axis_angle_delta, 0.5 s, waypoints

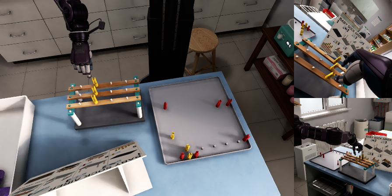R 479 -286 229, 8 1 -100, 98 17 9, 18, tips 13 18 105, 13 61 105, 6 37 62, -9 34 55, -18 32 50. Base. Camera 940 -15 809, -53 -8 -84, -10 99 -3

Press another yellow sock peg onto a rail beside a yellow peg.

position: -0.1 -0.1 0.0; rotation: -0.20 -0.86 0.47 0.1; gripper: 1.8; thumb: 0.0 0.0 0.0; index: 0.0 0.0 0.0; middle: 0.0 0.0 0.0; ring: 0.0 0.0 -0.1; little: 0.1 0.0 0.0
base: 0.3 0.5 4.1
